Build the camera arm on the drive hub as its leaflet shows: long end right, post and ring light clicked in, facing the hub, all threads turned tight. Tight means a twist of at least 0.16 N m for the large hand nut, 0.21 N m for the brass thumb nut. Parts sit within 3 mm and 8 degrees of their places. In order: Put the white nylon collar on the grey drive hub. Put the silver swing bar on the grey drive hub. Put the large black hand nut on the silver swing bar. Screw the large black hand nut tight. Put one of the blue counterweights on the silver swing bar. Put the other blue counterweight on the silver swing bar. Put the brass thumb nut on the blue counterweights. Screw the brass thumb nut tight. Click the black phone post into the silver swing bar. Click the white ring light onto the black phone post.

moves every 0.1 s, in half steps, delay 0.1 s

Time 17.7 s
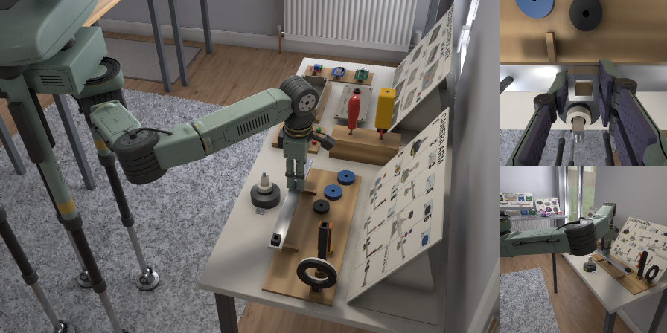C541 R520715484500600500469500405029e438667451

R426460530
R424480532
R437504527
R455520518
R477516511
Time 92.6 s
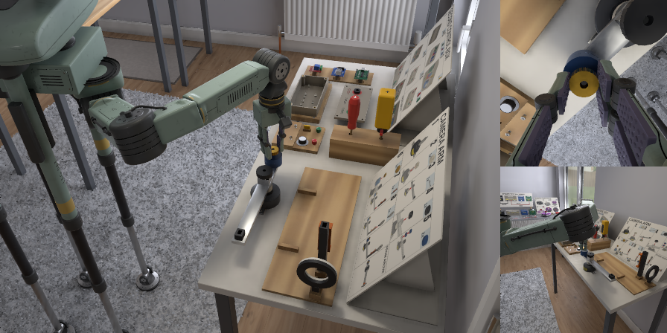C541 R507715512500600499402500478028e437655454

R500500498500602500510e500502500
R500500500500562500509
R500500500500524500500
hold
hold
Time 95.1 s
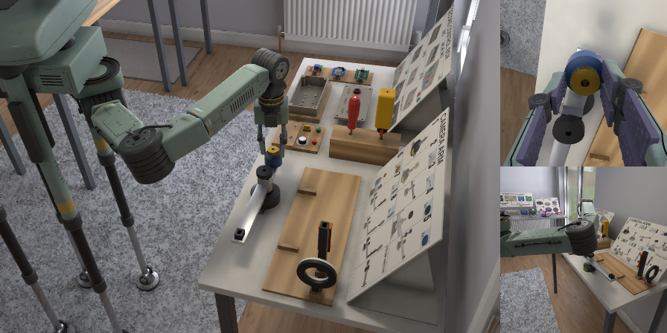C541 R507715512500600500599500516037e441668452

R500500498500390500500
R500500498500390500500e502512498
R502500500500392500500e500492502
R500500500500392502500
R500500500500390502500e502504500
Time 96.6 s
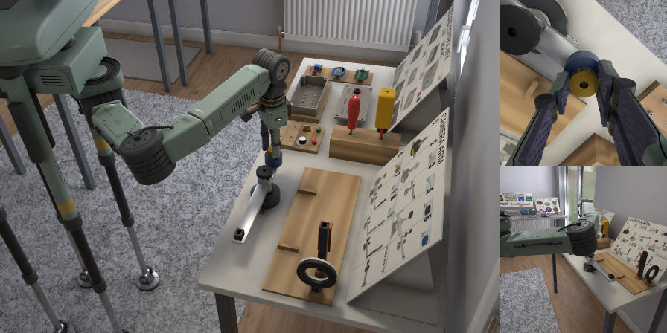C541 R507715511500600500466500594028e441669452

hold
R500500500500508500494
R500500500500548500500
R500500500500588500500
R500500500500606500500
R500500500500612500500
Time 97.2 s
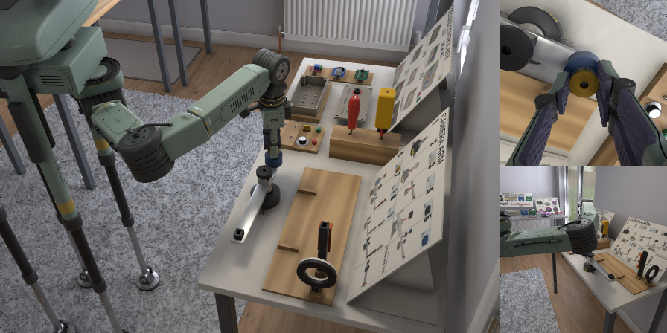C541 R507715512500600500500500600028e440666452

R498500500500612500500e488462505
R498500500500610500500
R500500500500610500500
R500500498500610500500e496484504
R500500498500612500500e498498500
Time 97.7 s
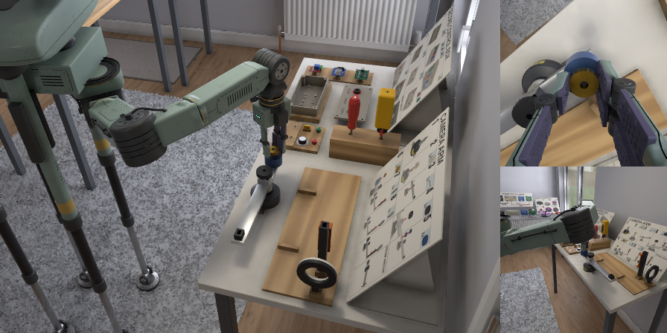C541 R507715512500600500586500551028e438657454

R500500500498610500500
R500500500498612500500e502500500
R500500498500610500500
R500502500500610500500e500504498
R498500500500610500500e502506500
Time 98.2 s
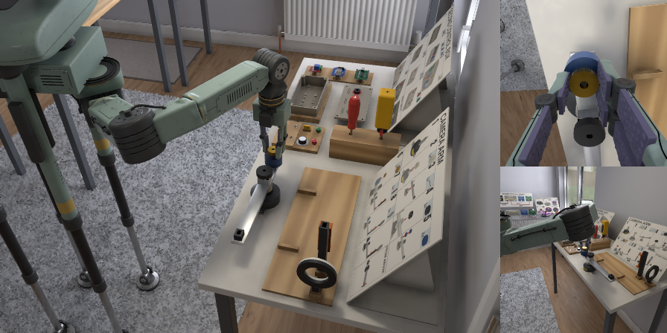C541 R507715512500600500582500442028e438656454

R500502500500612500500e500500500
R500500498500608500500e502502500
R500500498500612500500
R500502500500612500500e502506498
R500502500500612500500e502506498
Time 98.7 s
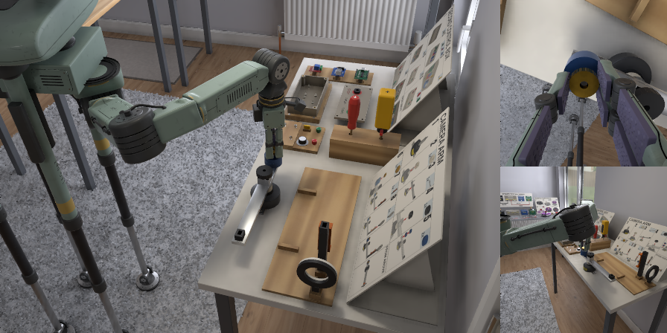C541 R507715512500600500491500400028e438656454

R500502500500610500500e500496502
R500500498500610500500e500502500
R500500498500610500500
R500500498500612500500e500506498
R500500500500612500500e500504498
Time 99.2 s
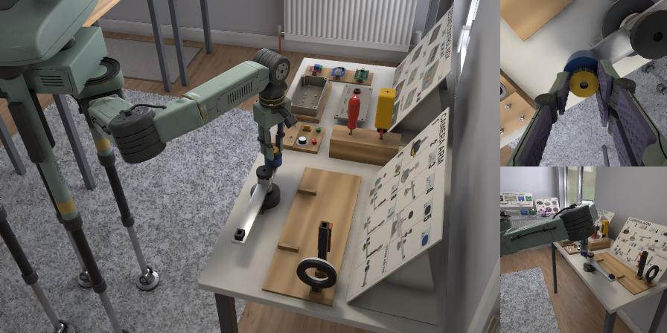C541 R507715512500600500409500458028e438656454

R500502500500610500500
R500500500500602500510
R500500500500564500509
R500500500500522500500
hold
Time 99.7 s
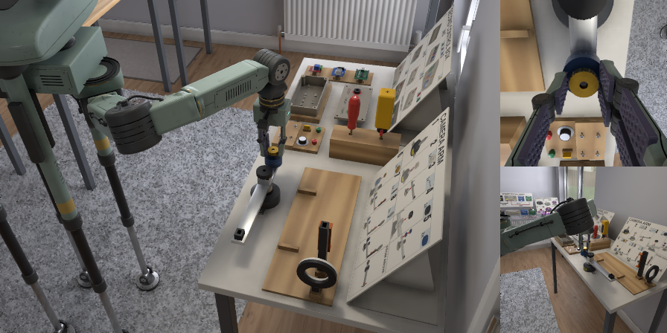C541 R507715512500600500406500535036e436651455

hold
hold
hold
R500500500500454500500e506522494
R500500500500408500500
R502500500500392500500
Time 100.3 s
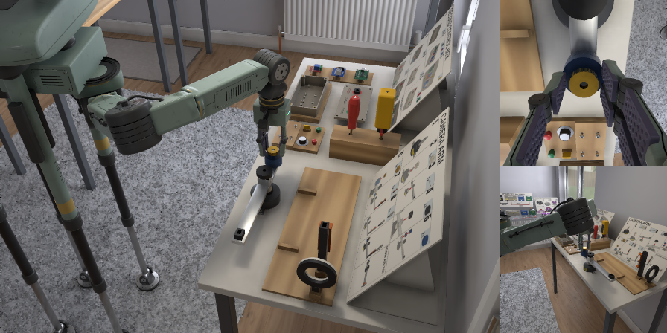C541 R507715512500600500403500523037e437653455

R500500500500392500500
R500500500500388500500
R500502502500390500500
R500502502500390500500
R498500500500388500500e510536494
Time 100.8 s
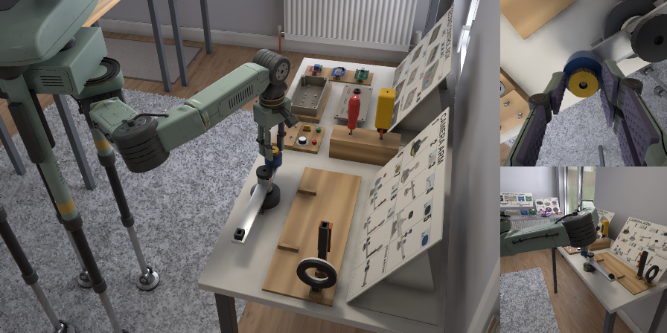C541 R507715512500600500430500429037e439662453

R500500500500390500500
R500500500500388500500
R500500500500388500500e498498500
R500500500500390500500
R498500500500388500500
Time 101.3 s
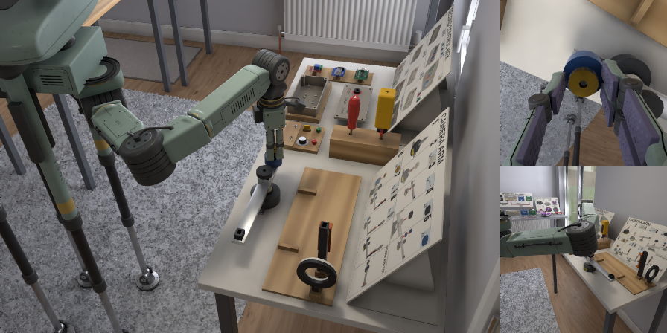C541 R507715512500600500526500404037e441668452

R500500500500390500500e496490500
R500500498500390500500
R500498498500388500500
R500502500500390500500e500500500
R500500500500392500500e496484502
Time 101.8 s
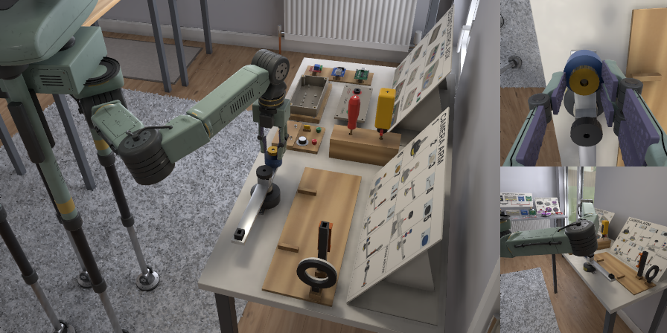C541 R507715511500600500599500484037e441669452

R500498500500390500500
R500500500500388500500e504510500
R500502500500388500500e500494502
R500500500498392500500
R500500500500392500500e502504500
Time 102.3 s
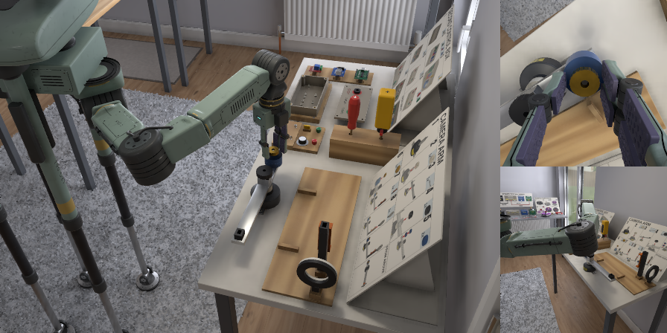C541 R507715511500600500563500577037e441668452

R502500500500390502500e500490502
R500500498500388500500
R500500500500396500500
R500500500500436500500
hold
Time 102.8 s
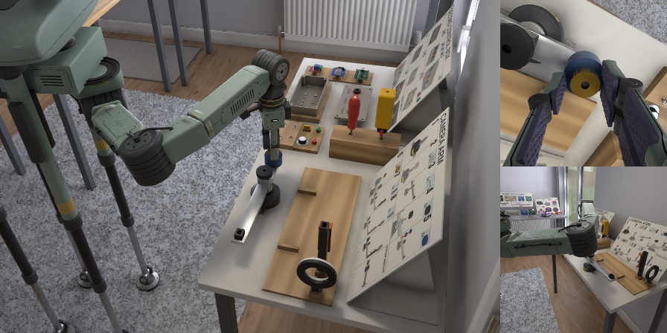C541 R507715511500600500472500596037e441670452

R500500500
R500502500500500500487
hold
R500500500
hold
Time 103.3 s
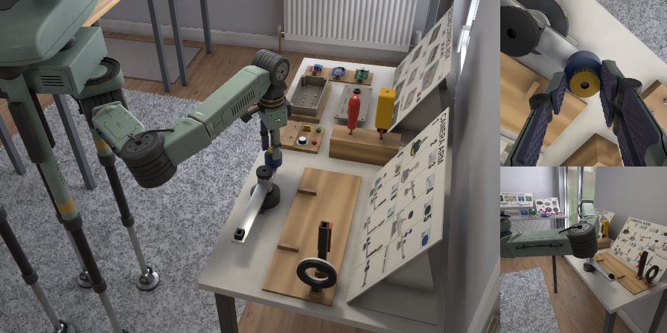C541 R507715511500600500468500595033e441671452

hold
hold
R500500500500508500494
R500500500500546500500
R500500500500588500500e492472502
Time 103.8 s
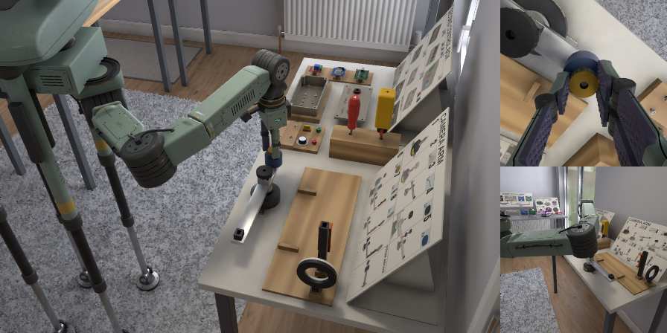C541 R507715512500600500482500598028e441670452

R500500498500608500500
R500500500500610500500
R500500500498612500500
R498500500500610500500
R498500498500610500500
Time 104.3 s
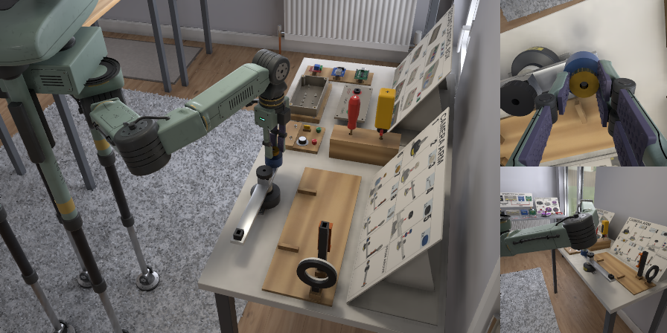C541 R507715512500600500574500567028e439661453

R500500498500612500500
R500500500500612502500
R500500498500610502500e500490504
R498500498498610500500e500496502
R498500500498612500500e502508498
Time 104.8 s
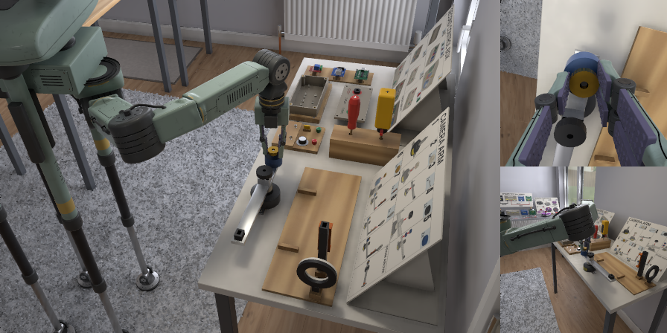C541 R507715512500600500595500469028e437656454

R500500500500612500500
R500502500500610500500e502502500
R500500498500612500500e502506498
R500502500500610500500
R500500500502612500500e500500500
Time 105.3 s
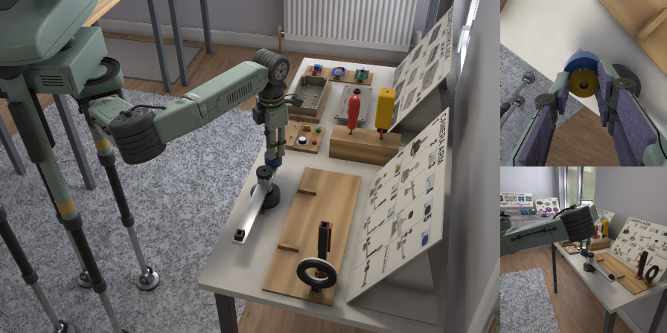C541 R507715512500600499522499402028e437655454

R500500498500612500500e500504498
R500500500500612500500e502506498
R500502500500612500500e500502500
R500502500500610500500e500498502
R500500498500612500500e500506498
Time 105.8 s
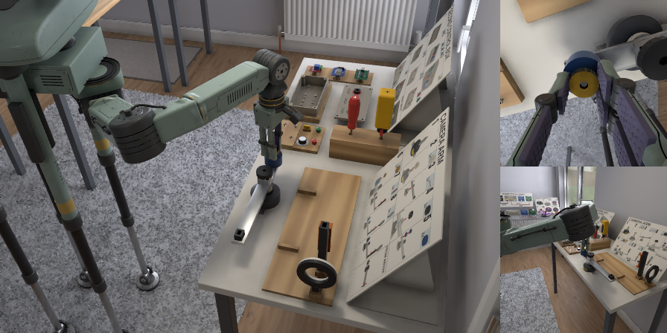C541 R507715512500600499434499425028e438656454

R500500498500612500500
R500500500500610500500e502506498
R500500500500608500500e502506498
R500500500500604500510
R500500500500566500509
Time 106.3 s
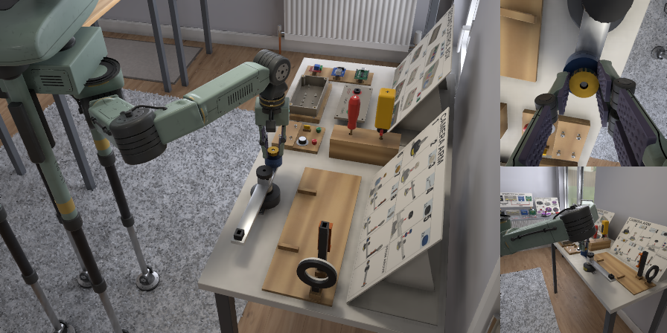C541 R507715511499600500404500528029e437655454

R500500500500522498500
hold
R500500500500500500500
hold
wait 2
R500498500500456500500
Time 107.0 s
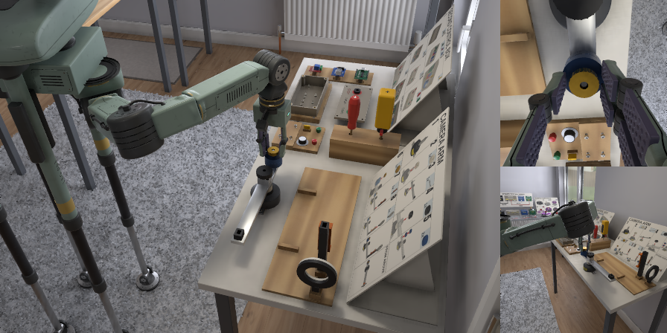C541 R507715512500600500407500537037e437654455

R500500500500410500500
R500500500500396500500e510540490
R500500500500394502500
R500500500500394500500
R500502502500394500500
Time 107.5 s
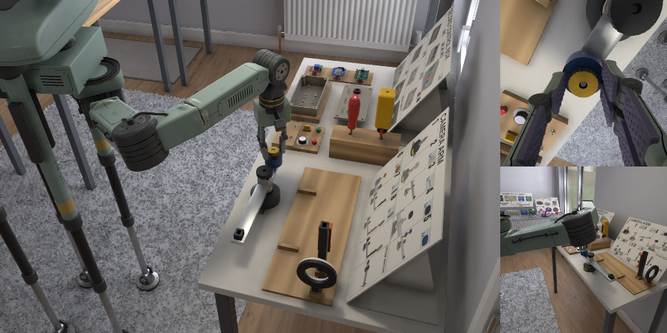C541 R507715511500600500410500457037e439663452

R500502502500394500500
R500500500500392500500
R500500500500394500500
R500500500500394500500e504508500
R500500500500394502500e502496502
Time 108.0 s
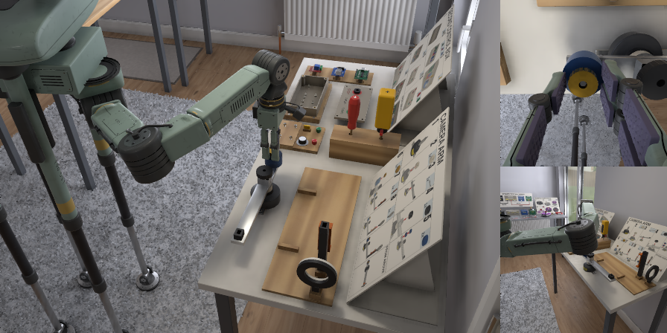C541 R507715512500600500487500401037e441668452

R500500500500392500500
R498500500500394500500e500508498
R498500500500394500500e496490500
R500500500500396500500
R500500500500392500500
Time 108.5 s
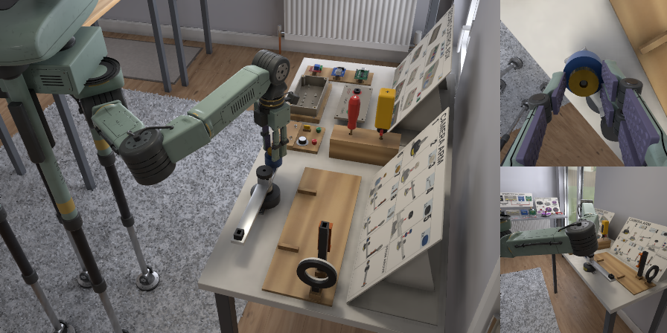C541 R507715512500600500577500436037e441668452

R500502500500394500500e500494502
R500500498500392500500
R500498498500394500500e500502500
R500500500500394502500e502498502
R500500500500394500500e498488502
